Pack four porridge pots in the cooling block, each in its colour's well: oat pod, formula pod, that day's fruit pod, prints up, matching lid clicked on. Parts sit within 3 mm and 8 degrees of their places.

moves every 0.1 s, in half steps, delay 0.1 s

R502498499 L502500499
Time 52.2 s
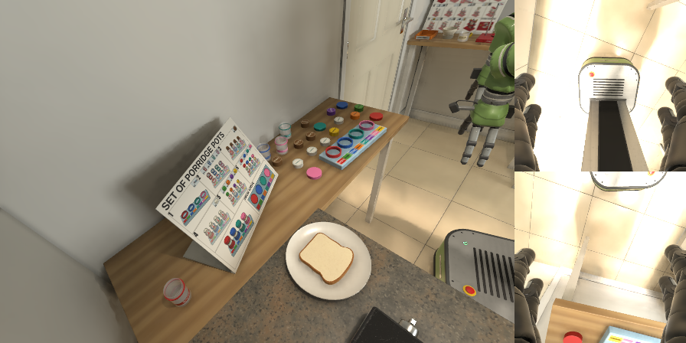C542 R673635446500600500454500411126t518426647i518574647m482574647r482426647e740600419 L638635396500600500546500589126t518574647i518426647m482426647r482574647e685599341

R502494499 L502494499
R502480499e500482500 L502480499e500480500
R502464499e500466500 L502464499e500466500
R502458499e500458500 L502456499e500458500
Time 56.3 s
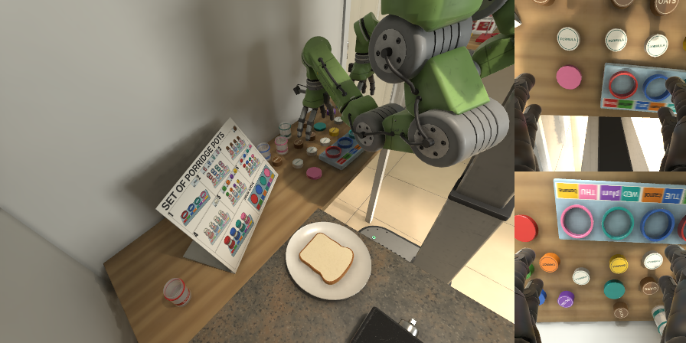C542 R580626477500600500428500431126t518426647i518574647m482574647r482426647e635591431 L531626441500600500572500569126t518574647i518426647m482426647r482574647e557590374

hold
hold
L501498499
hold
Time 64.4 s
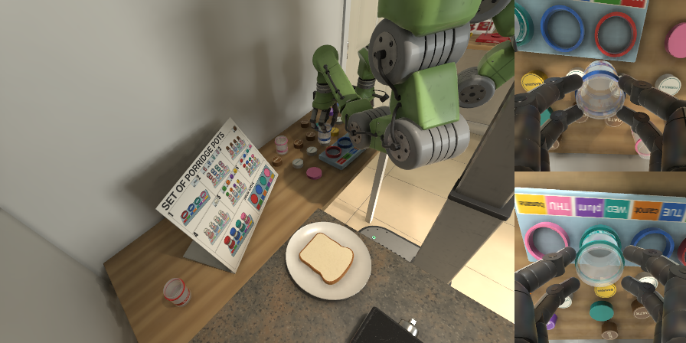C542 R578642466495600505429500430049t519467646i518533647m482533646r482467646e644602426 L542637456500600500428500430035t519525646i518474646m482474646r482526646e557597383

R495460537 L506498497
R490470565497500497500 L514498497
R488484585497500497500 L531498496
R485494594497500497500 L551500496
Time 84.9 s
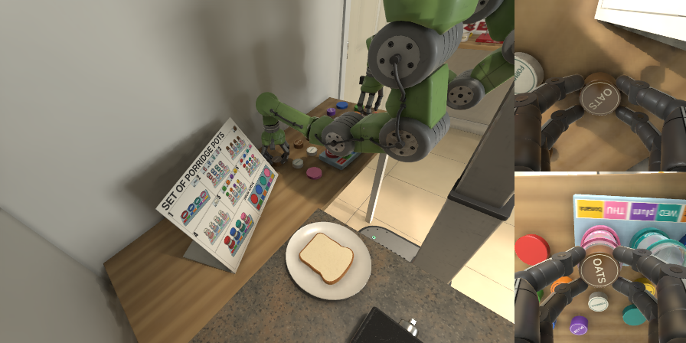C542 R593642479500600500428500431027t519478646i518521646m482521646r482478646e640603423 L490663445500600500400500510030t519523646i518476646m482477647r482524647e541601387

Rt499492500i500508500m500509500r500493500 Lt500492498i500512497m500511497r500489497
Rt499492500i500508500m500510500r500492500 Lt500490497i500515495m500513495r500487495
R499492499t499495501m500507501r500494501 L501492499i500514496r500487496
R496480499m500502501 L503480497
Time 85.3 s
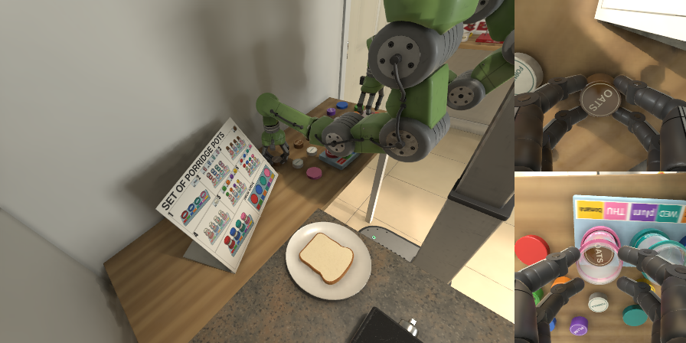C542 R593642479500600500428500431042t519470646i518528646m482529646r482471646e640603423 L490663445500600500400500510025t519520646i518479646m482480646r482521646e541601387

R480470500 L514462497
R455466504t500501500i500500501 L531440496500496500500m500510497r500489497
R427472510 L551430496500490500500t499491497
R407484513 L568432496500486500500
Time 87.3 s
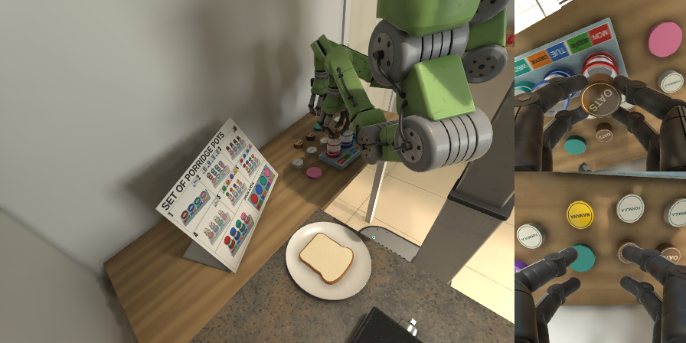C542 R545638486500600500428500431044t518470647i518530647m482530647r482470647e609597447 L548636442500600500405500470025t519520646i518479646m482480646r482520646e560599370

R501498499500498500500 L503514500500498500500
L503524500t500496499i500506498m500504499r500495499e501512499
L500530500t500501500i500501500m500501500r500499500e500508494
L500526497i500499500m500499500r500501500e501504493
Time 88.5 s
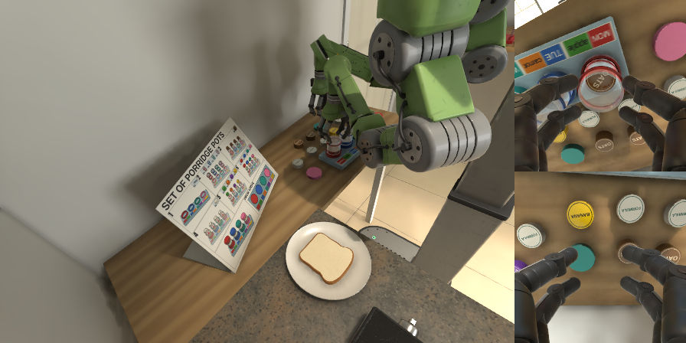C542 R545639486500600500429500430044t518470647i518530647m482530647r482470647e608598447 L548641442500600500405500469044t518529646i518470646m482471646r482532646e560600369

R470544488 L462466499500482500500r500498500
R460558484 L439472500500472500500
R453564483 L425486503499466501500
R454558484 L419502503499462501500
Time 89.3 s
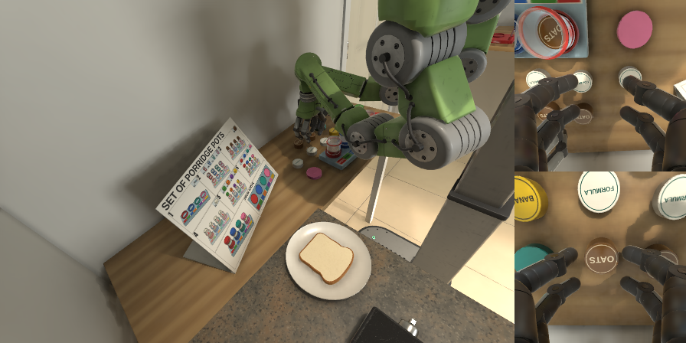C542 R532657481501600500429500430044t518470647i518530647m482530647r482470647e600605448 L523637443501600500425501434044t518530646i518470646m482470647r482530646e554599377

hold
hold
hold
R501514499 L501498499500498500500
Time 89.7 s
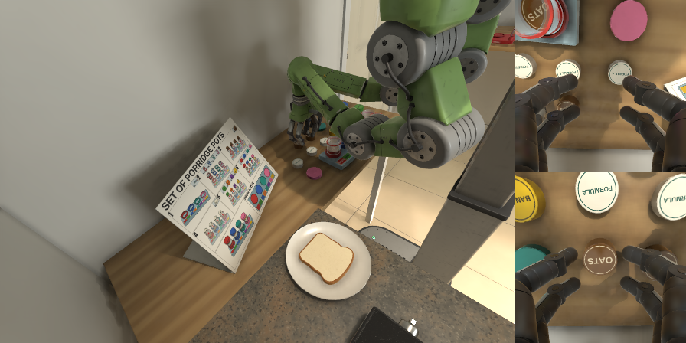C542 R532657481500600500429500430044t518470647i518530647m482530647r482470647e601606448 L519638443500600500428500431044t518530646i518470646m482470647r482530646e554599378

R501528499t500503500i500497500m500496500r500503500
R501528499t500505500i500494500m500494500r500506500
R501520499t500505500
R503512500t500505500i500494500m500494500r500506500
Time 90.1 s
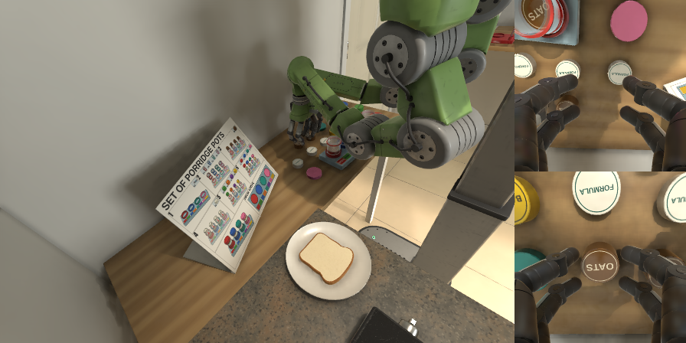C542 R532661481500600500429500430037t518474647i518526647m482526647r482473647e601608448 L519638443500600500429500430044t518530646i518470646m482470647r482530646e553599378

R501506499t500505500i500495500r500506500
R501502499t500504499i500494498m500494498r500506498
Rt500507497i500489496m500489496r500511496
Rt500507497i500489496m500488496
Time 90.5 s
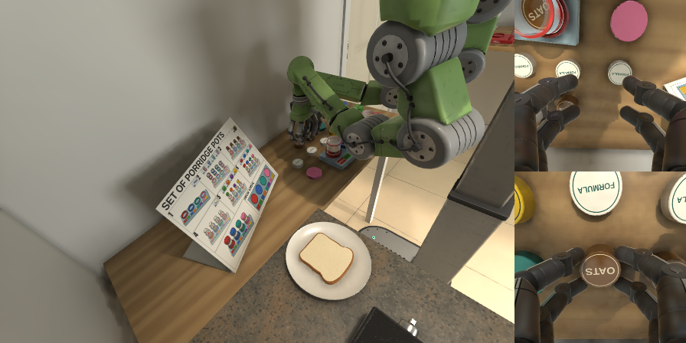C542 R532663481500600500429500430028t518478647i518522646m482521646r482479646e601608448 L519638443500600500429500430044t518530646i518470646m482470647r482530646e553599378

R503498500t500507498m500490497
R503486500t500507498m500490497
R506470497i500490497r500509497
R520446491
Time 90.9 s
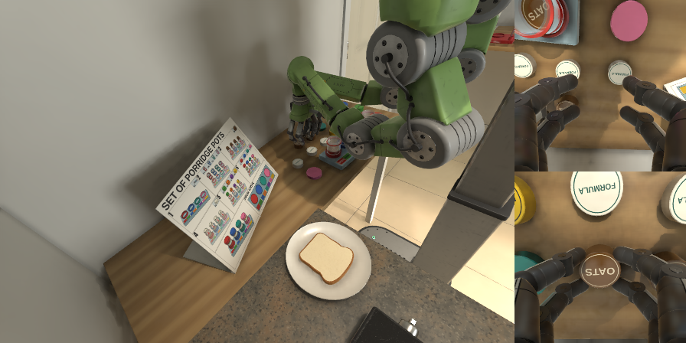C542 R532661481500600500429500430026t518479646i518521646m482520646r482479646e601607448 L519638443500600500429500430044t518530646i518470646m482470647r482530646e553599378

R538428486 L503500500
R559424482 L502504507
R576430476t500509497i500487496m500488496r500512496e525486491 L502512518e495500514
R586440474t500510497i500486496m500486496r500513496 L499524535e489504526
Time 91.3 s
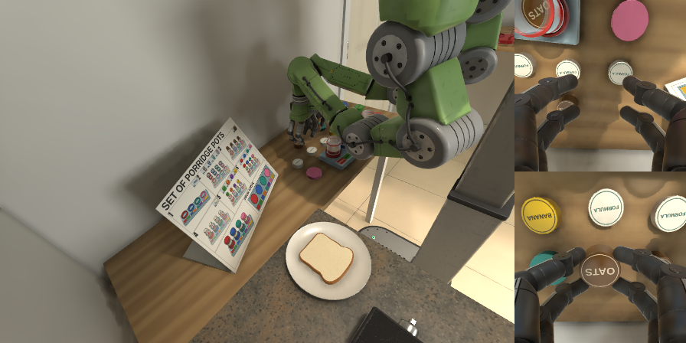C542 R541647478499600500429500430026t518479646i518521646m482520646r482480646e610605444 L519639444500600500429500430044t518530646i518470646m482470647r482530646e553599379

R588450471i500485495m500485495r500514495e538490484 L496536554e484512540
R594458468 L493544565
R595464469t500511496 L493550571
R598472469 L495546572
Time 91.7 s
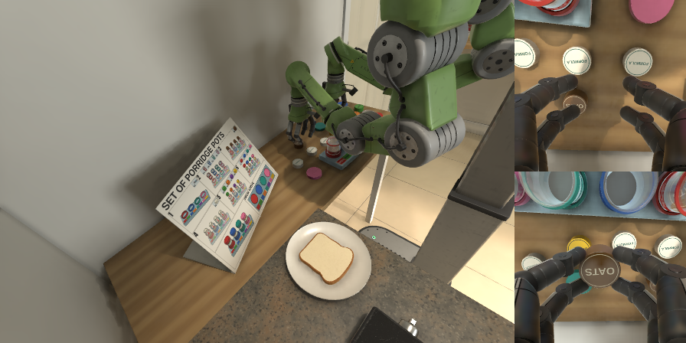C542 R560637472499600501429499430025t519479646i518520646m482519646r482480646e626602437 L518647456501600499429499430044t518530646i518470646m482470647r482530646e549602390

R594484468e582462451 L496546568
R572500474e561478462 L497534552
R546510483 L498522534
R522510491 L499512516
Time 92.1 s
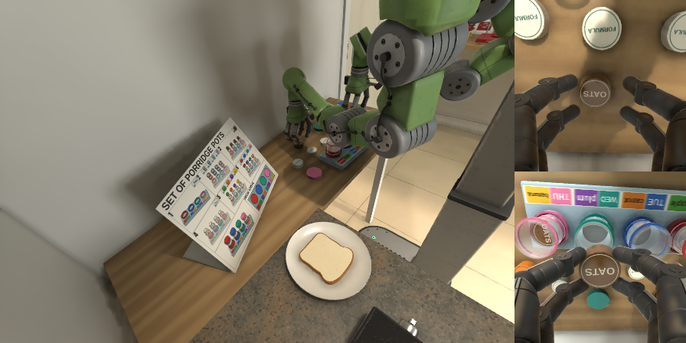C542 R577635467499600500429499430025t519479646i518520646m482519646r482480646e639599429 L517656468500600499429499430044t518530646i518470646m482470647r482530646e546604399

Rt499508497i500488496m500488496r500511496
Rt499507498i500490497m500491497r500509498
hold
R501500499t500507498
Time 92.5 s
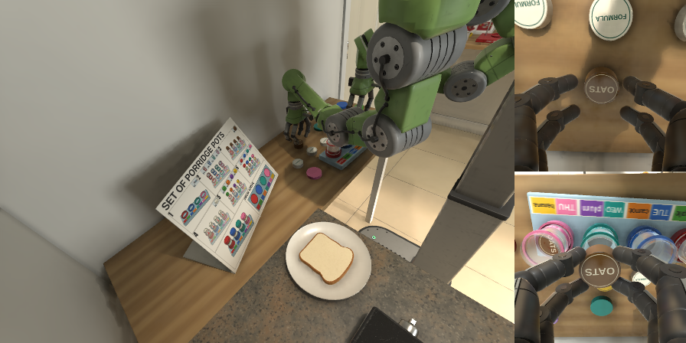C542 R578635467500600500429500430025t518479646i518520646m482520646r482479646e640599428 L516657470500600500429500430044t518530646i518470646m482470647r482530646e546605399

Ri500491497
R501504499500502500500 L500506497
R501514499 L500520497
R501524499t500504499i500495499m500495499r500505499 L501528499t500495500i500505500m500505499r500495500
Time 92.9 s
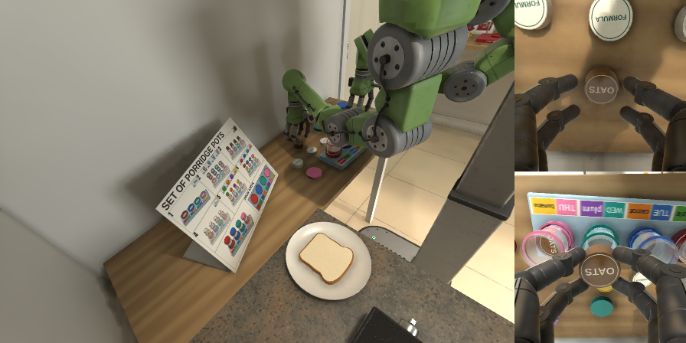C542 R578636467500600500428500431026t519478646i518520646m482520646r482479646e640600428 L517658470500600500429500430044t518530646i518470646m482470647r482530646e546605399

R500530497t499500500i500499500m500499500r500501500 L501524499i500510500m500505499r500490500
R500526497t500499500i500501500m500501500r500499500 L501516499m500505500r500495500
Rt500498500i500502500m500502500r500498500 L500508497501502501500t500496500i500504500m500504500r500495500
R501504499t500498500i500502500m500502500r500498500 L500504497t500496500i500502500m500504500r500497500
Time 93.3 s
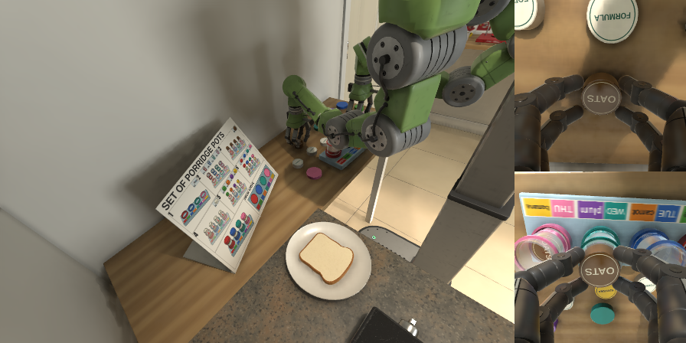C542 R578642467500600500428500431028t518477646i518521646m482521646r482478647e640604428 L517663470500600500428500430031t518525646i518478646m482475646r482524646e546607399

Rt500497500i500503500m500503500r500497500 Lt500499500m500501500r500499500
Rt500494500i500508500m500507500r500493500 Lt500497499i500506498m500505498r500494498
Rt500495500i500510501m500507500 Lt500494498i500512497m500510497r500490497
R500492500i500509501 L501494499m500510497r500489497
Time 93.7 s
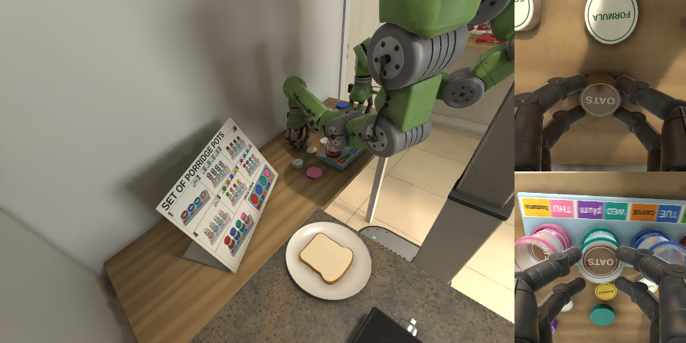C542 R578642467500600500428500431038t518472646i518526646m482526646r482473647e640604428 L517663470500600500428500431027t518522646i518479646m482478646r482522646e546607399

R500478503i500503500 L501480499t500494498
R498472517 L513456495i500510497r500489497
R492476543i500499500 L529434489
R486490570i500499500 L549424480t500493498i500511496m500509497r500488496
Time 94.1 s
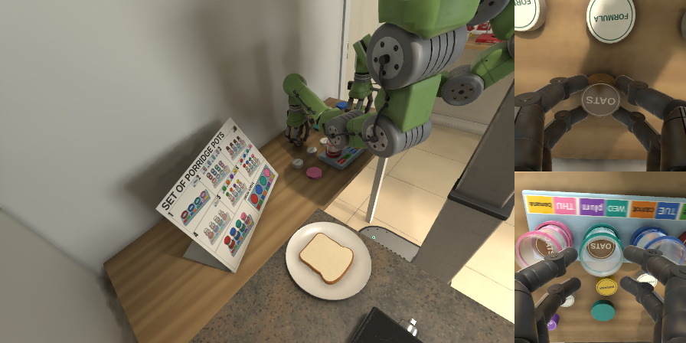C542 R578638470500600500428500431045t518470646i518531646m482530646r482470647e637600430 L518657469500600500428500431025t518522646i518480646m482479645r482521646e547605398

R482510591 L567428476t500492497i500513495m500511496r500486495
R480530599e446510548 L580436471t500491497i500514495m500512496r500485495
R482542599e450516552 L587444470
R482554594e456526552 L593452470e530472465
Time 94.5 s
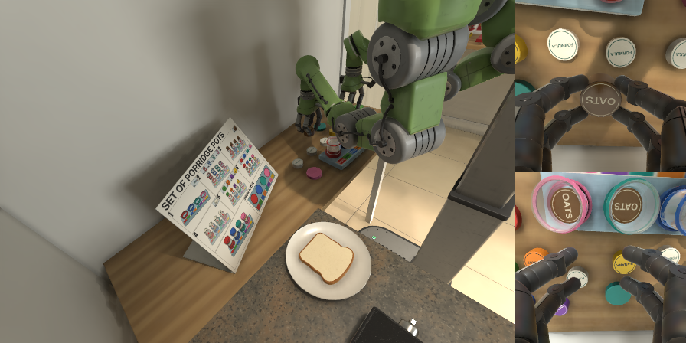C542 R574642489501600499428500431044t518470646i518530646m482530646r482470647e625601440 L532643464499600501428500431024t519521646i518481646m482480645r482520646e554600391

R485566585e463534550 L598460467e529472464
R487564565e474530539 L598466464i500514495e525474465
R491554538 L598476464
R496536516 L584490470
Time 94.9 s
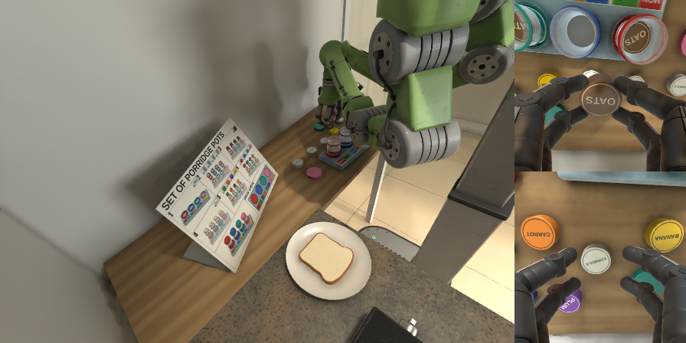C542 R570655505501600499428500431044t518470646i518530646m482530646r482470647e619607448 L552635458499600501428500431024t519521646i518481646m482480645r482520646e559596383

L560504477
R500504497 L534510485
L513508493
hold
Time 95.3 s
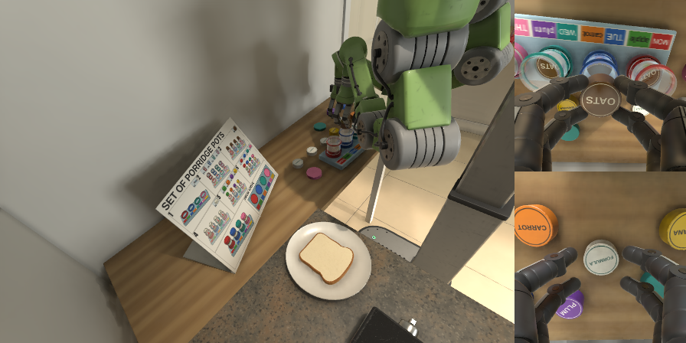C542 R570658506500600500428500431044t518470646i518530646m482530646r482470647e619608448 L563635454499600500428500431024t519521646i518481646m482480645r482520646e561598381

hold
hold
R501512499 L501508499
R500526497t500502500i500498500m500497500r500503500 L503518497t500494498i500511496m500509497r500489496
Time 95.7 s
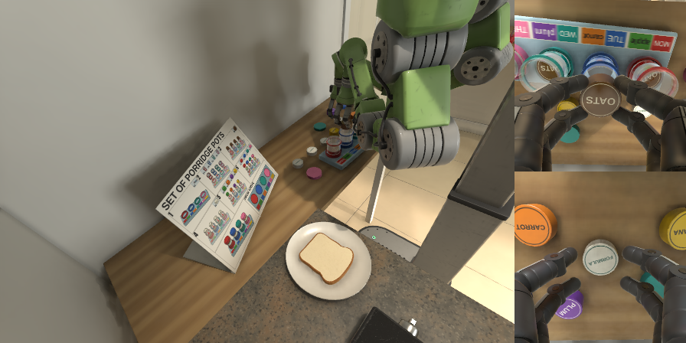C542 R570658506500600500428500431044t518470646i518530646m482530646r482470647e619609448 L563636454500600500428500431024t519521646i518481646m482480645r482520646e561598381

R500528497t500505500i500492500m500495500r500505500 L501526499t500498499i500504499m500503499r500496499e498512496
R500520500i500495500r500505500 L500530497t500501500i500499500m500499500r500501500
R501512499t500505500i500495500m500495500r500505500 L500520497t500501500i500499500m500499500r500501500
R500506497t500504500i500495500m500495500r500505500 L501508499t500502500i500498500m500498500r500502500
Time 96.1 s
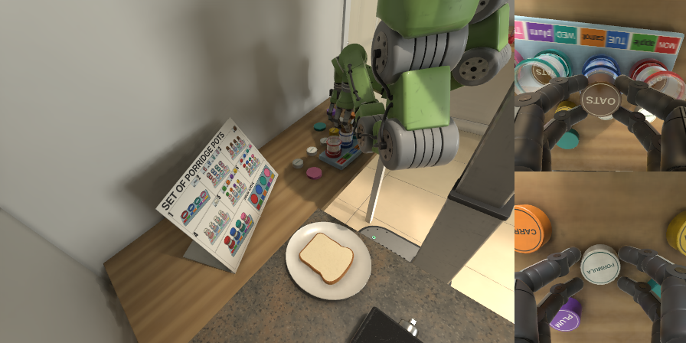C542 R570664506500600500428500431034t518475646i518525646m482525646r482474647e619611448 L563642454500600500428500431027t519522646i518479646m482478645r482522646e561601380

Rt500502500i500499500m500499500r500502500 Lt500502500i500498500m500498500r500502500
R501500499t500503500i500494499m500495499r500506499 L500500497500498500500t500506500i500492500m500494500r500506500
Rt500507498i500489497m500489497r500511497 L500500497t500506501i500490501m500494501r500507501
R501498499t500508497i500488496m500488496r500512496 L500498497i500490501m500495501
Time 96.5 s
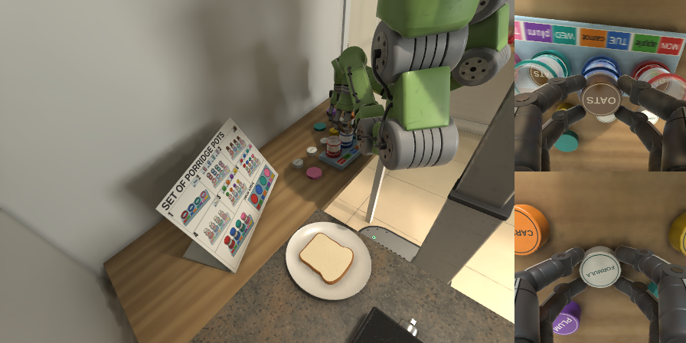C542 R570664506500600500428500431028t518478646i518522646m482522646r482478647e619611448 L563642454500600500429500430035t519526646i518476646m482475646r482526646e561601380

R500484497 L499486499i500494501m500497501
R501466496m500491497 L491470497i500499500r500501500
R507440490m500491497r500511496 L469462498i500501500
R517420480t500507498i500489497m500490497 L441468499i500502500m500499500
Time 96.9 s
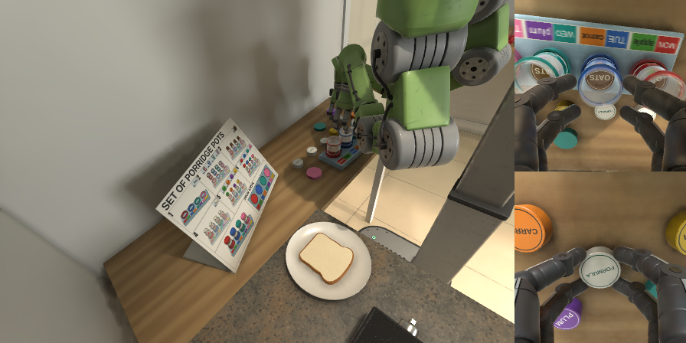C542 R570660506500600500428500431025t519479646i518521646m482520646r482479646e620609447 L562638454500600500429500430045t519529647i518468647m482471647r482530647e560598381

R529412464i500488496m500489496r500512496 L415486499
R540416450t500509497i500486495m500487495r500514495 L398508500
R551430438i500485495m500486495r500515495 L398532500
R559446429m500487496 L407552499
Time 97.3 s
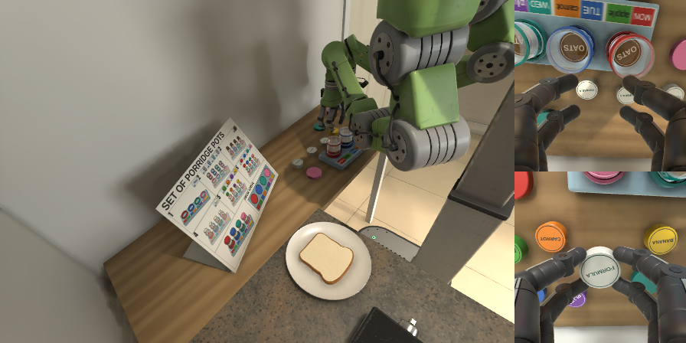C542 R577642498499600501428500431025t519479646i518520646m482519645r482479646e626602439 L543637454500600500429500430043t519529647i518470647m482470647r482530647e556597382

R565464424 L426572499
R565478424 L448584500e489536500
R552494437 L473576499
R536506457 L492556500
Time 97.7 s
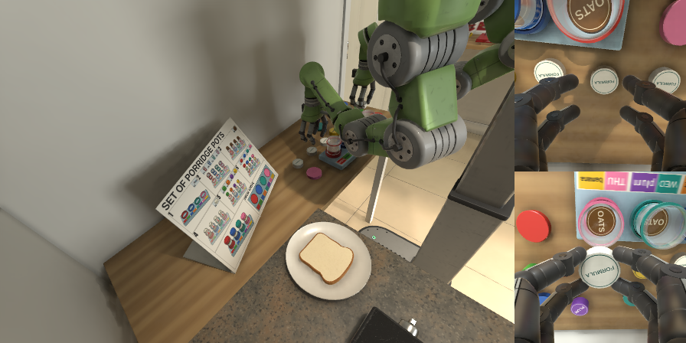C542 R590636483499600501428500431025t519479646i518520646m482519645r482480646e638598425 L529652455501600499429500430043t519529647i518470647m482470647r482530647e554604383

R518508478 L500532500
hold
hold
hold
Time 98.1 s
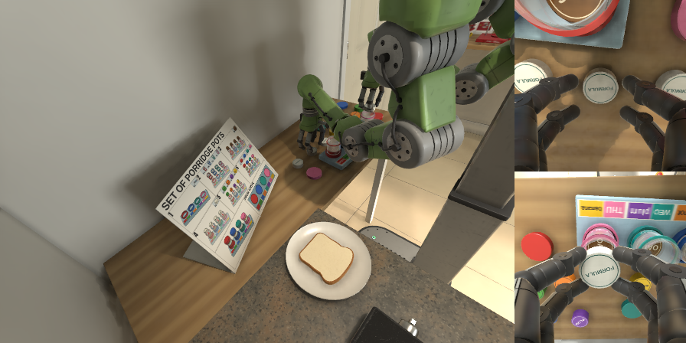C542 R593637479500600500428500431025t519479646i518520646m482519645r482480646e640598423 L529658455500600500429500430043t519529647i518470647m482470647r482530647e554606383

R500510497 L503512497
R500520497t499507498i500489497m500491497r500511497 L503526497t499497500i500503500m500503500r500497500
R501522499t500502499i500496499m500497499r500504499 L501528499t499495500i500505500m500505500r500494500
R501520499t500499500i500501500m500501500r500499500 L501520499t500495500i500505500
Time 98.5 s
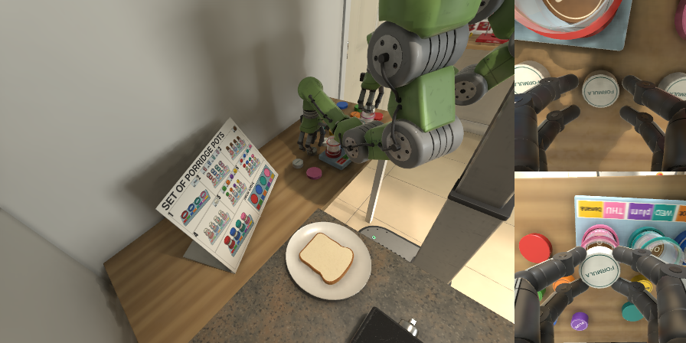C542 R593640479500600500428500431025t519479646i518520646m482519646r482479646e640601423 L529662455500600500429500430041t518528647i518471647m482471647r482529647e554608382

R501514499t500499500i500501500m500501500r500499500 L501512499t500495500i500505500m500505500r500494500
Rt500498500i500502500m500502500r500498500 L501506499t500495500i500505500m500505500r500495500
Rt500498500i500502500m500502500r500498500 Lt500498500i500502500m500502500r500497500
Rt500494500i500506500m500507500r500493500 L500500497t500495498i500508498m500508498r500492497
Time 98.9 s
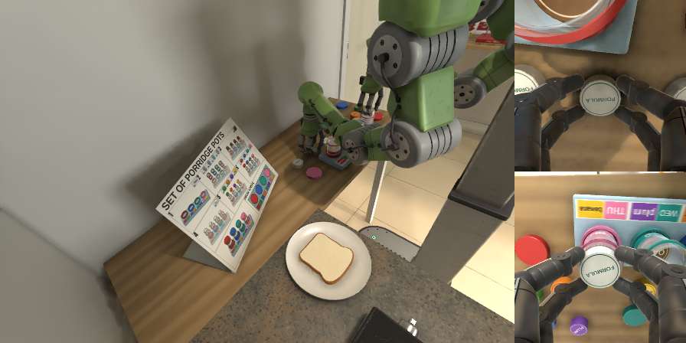C542 R593642479500600500428500431030t519477646i518523646m482521646r482478646e640602423 L529664455500600500429500430029t518522647i518477647m482477647r482523647e554609382

Rt500493500i500507500m500509500r500491500 Lt500491497i500514496m500513496r500486495
R500498497t499495501m500508501r500490501 Lt500489496i500516494m500516494r500484494
R499486499m500504501r500495501 L501486499m500514495
R493474499i500501500r500499500 L501470499t500492497i500513495m500512496
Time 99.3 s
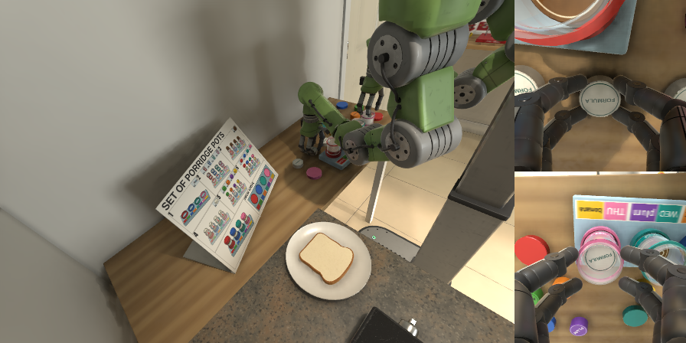C542 R593642479500600500428500431043t519470646i518530646m482530646r482469646e640601423 L529664454500600500429500430023t519519646i518480646m482480646r482520646e554609382

R472466501r500502500 L503444497i500511497m500510497r500487496
R446466501 L506424494500502500500t499493498r500488497
R419478503 L514410491
R402494504 L524406484
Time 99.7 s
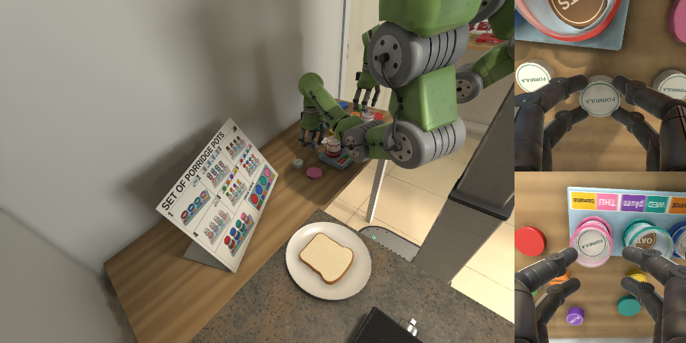C542 R585635479500600500428500431044t518470647i518530646m482530647r482470646e635598430 L530652454499600501428500431023t519519646i518480646m482480646r482520646e555603382

R395506505 L535416475t499494498i500510497m500509497r500489496
R400512507 L546434466t499495498i500508497m500508498r500491497
R422512503e448504534 L560464458i500507497m500507498r500492497
R448508500e468496519 L567488453t499496499i500507498m500506498r500493498
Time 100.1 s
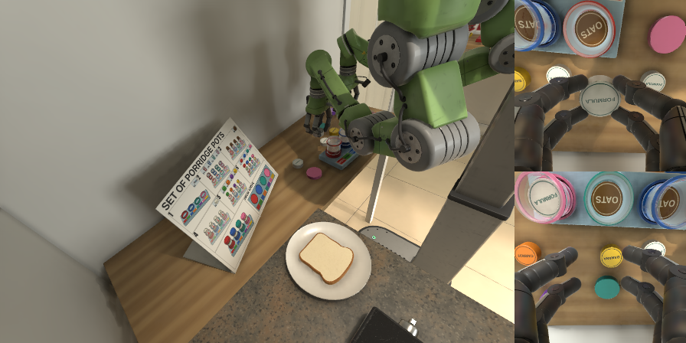C542 R564637481501600500428501431044t518470647i518530646m482530647r482470646e622599440 L537636449499600501428500431024t519520646i518480646m482480646r482520646e558597376

R474504498e486496509 L558504459m500507498e512512462
R493502499 L542512471t500494498i500509497m500509497r500491497
L521510487i500509497
L507504496t500495498i500508497m500508497
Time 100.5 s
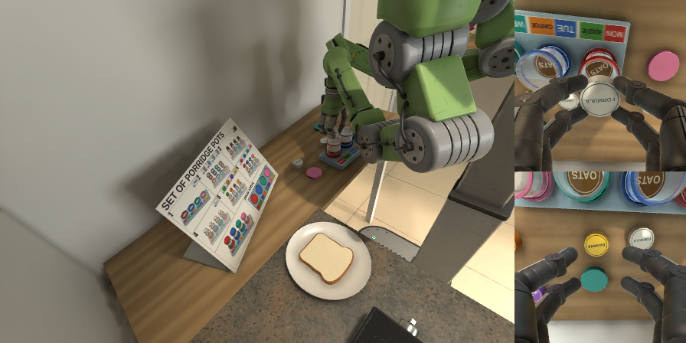C542 R559638481500600500428500431044t518470647i518530646m482530647r482470646e620599441 L548637442499600501428500431023t519520646i518480646m482480646r482520646e560599369

Li500507498m500507498r500492498
hold
Lt499493498i500508498m500509498r501490497
R501498499500498500500 L503508497
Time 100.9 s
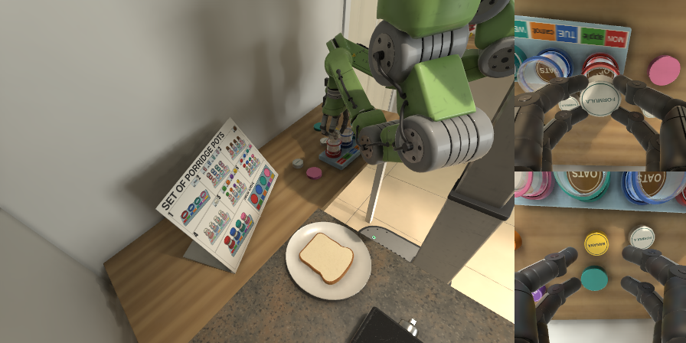C542 R559638481500600500428500431044t518470647i518530646m482530647r482470646e620599441 L548637442500600500428500431023t519520646i518480645m482480646r482519646e560599369

L503518497t499495499i500507498m500507498r500493498
R501500499 L501522499t500499499i500502499m500503499r500498499
L500520497t500501500i500499500m500500499r500501500
L501514499t500502500m500499500r500502500
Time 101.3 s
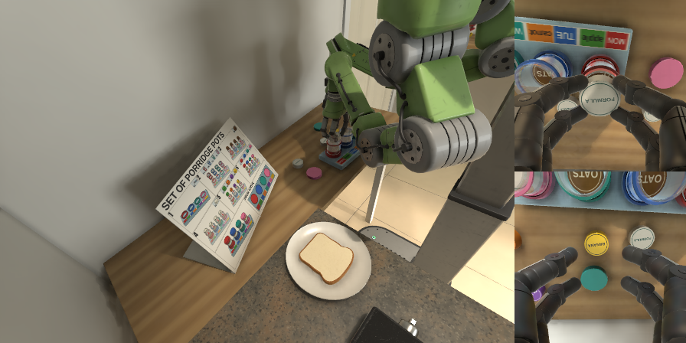C542 R559638481500600500429500430044t518470647i518530646m482530647r482470646e620599441 L548641442500600500428500431024t519520646i518480646m482479646r482520646e560602369

L501506499t500502500i500498500m500498500r500502500
Lt500503500i500498500m500498500r500502500
Lt500506500i500494500m500494500r500507500
Lt500507500i500491500m500491500r500510500
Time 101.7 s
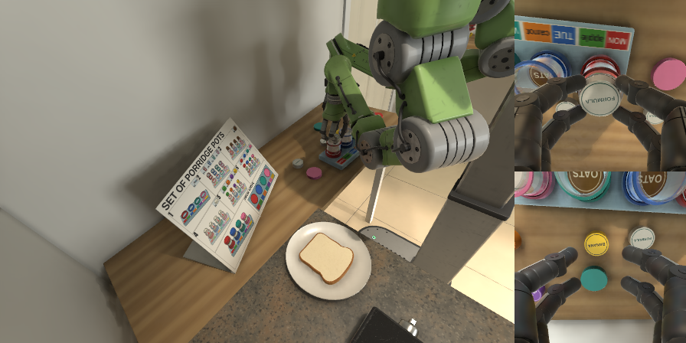C542 R559638481500600500429500430044t518470647i518530646m482530647r482470646e620599441 L548642442500600500428500431030t519523646i518477646m482477646r482522646e560602369

L500498497m500494501r500511501
L497486497i500496501
R500500497 L491472497i500500501r500501501
R494508492 L469470495
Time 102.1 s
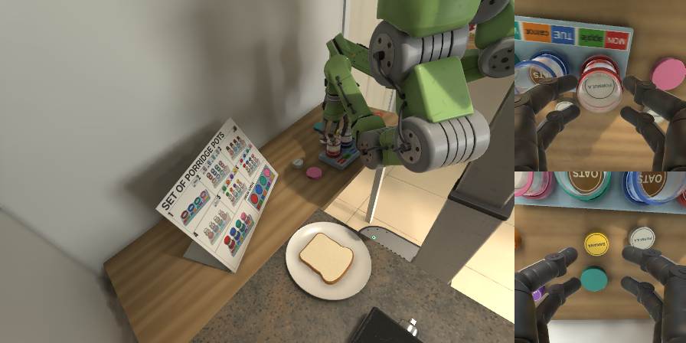C542 R559638481500600500429500430044t518470647i518530646m482530647r482470646e620599441 L547640441500600500428500431044t519529646i518469646m482470647r482532647e560601369

R488518483 L440478493t499501501i500501500
R475538471e497516494 L413498489e492486509
R462556461e498510496 L398518488500498500500r500499500e488498513
R455566454e497504497 L395536488e483510517
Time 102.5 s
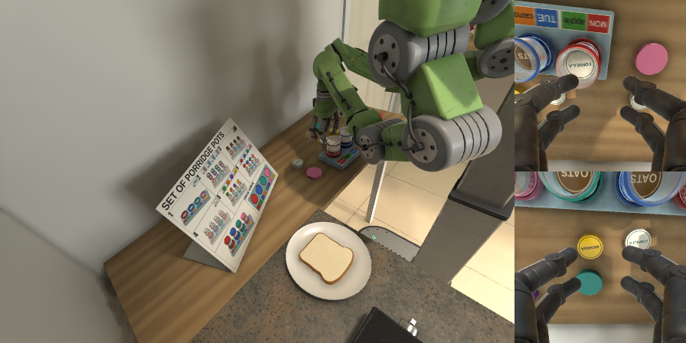C542 R555644477501600500429500430044t518470647i518530646m482530647r482470646e619601440 L534638440500600500428500431044t518530647i518470647m482470647r482531647e558598371

R455568452e498502493 L402552490e481518517
R464554460 L419564492
R475534474 L439570494
R488516486 L466564495
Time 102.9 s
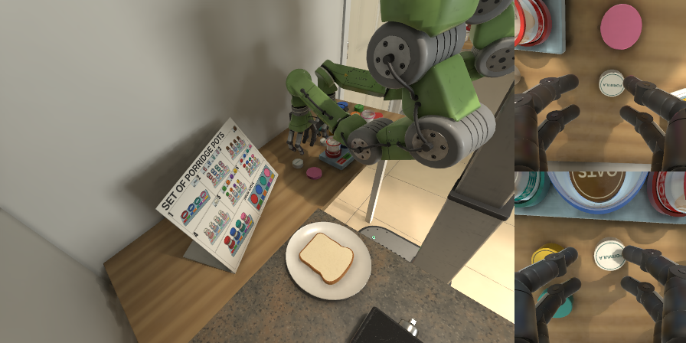C542 R546657468501600500429501430044t518470647i518530646m482530647r482470646e617603439 L514649438501600500429501430044t518530647i518470647m482470647r482530647e554603375

L489550497
L501528499
hold
hold
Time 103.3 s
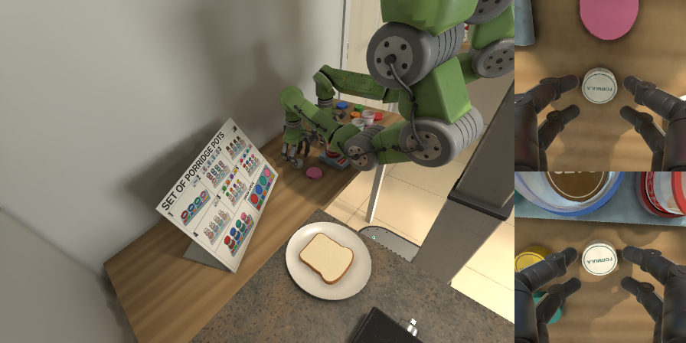C542 R545658467500600500429500430044t518470647i518530646m482530647r482470646e617603439 L511658438500600500429500430044t518530647i518470647m482470647r482530647e554606374

hold
hold
hold
R501514499 L503512500
R501526499t500503500i500498500m500497500r500502500 L503524500500502500500t500496500i500503500m500503500r500497500
